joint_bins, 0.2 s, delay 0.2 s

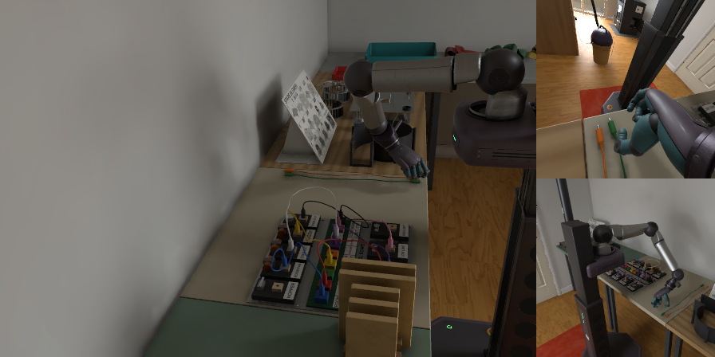R joints 8 96 -48 84 -134 -64 -24, 236 -306 42, -22 -27 -94, -79 62 0, 22, tips 17 21 107, 17 73 108, 6 44 75, -10 40 66, -21 39 60. Torso joints 864. Base. Camera 279 1360 885, 25 -85 -46, -97 -25 -6

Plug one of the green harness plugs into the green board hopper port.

134 134 128 121 129 129 129 59 128 128 128 128 128 128 128 128 128 128 128 128 128 128 128 128 128 128 128
